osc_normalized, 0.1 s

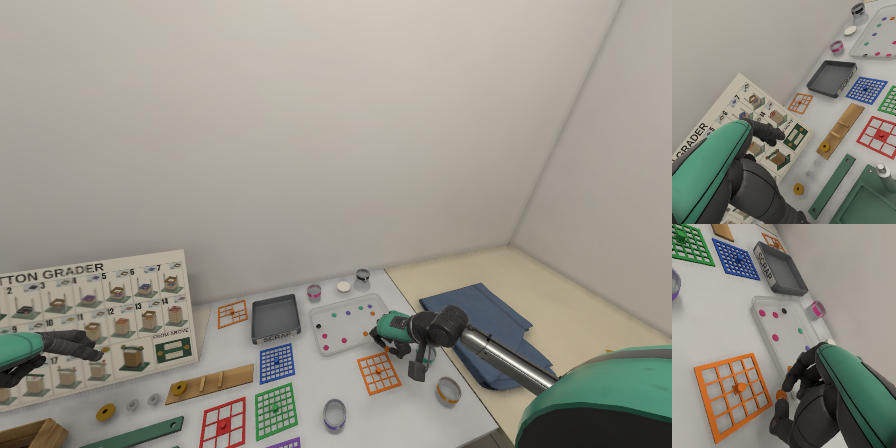R 377 -306 49, 7 -10 -99, 87 49 1, 3, tips 18 33 107, 18 58 108, 7 44 67, -10 41 60, -21 40 54. L 403 269 251, 1 0 -100, -87 49 -1, 96, tips 15 12 123, 24 -105 124, 6 -106 125, -10 -40 66, -22 -39 60. Base. Camera 105 -36 617, 80 -35 -48, -39 -92 2

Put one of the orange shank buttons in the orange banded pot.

[-0.147, -0.093, 0.009, 0.000, 0.000, 0.000, 1.00, 0.000, 0.000, 0.000, 0.000, 0.000, 0.000, 0.000, 0.000, 0.000, 0.000, 0.000, 0.000, 0.000, 0.000, 0.000, 0.000, 0.000, 0.000, 0.000, 0.000, 0.000, -1.00, 0.000, 0.000, 0.000, 0.000, 0.000, 0.000, 0.000, 0.000, 0.000, 0.000, 0.000, 0.000, 0.000, 0.000, 0.000, 0.000, 0.000, 0.000]
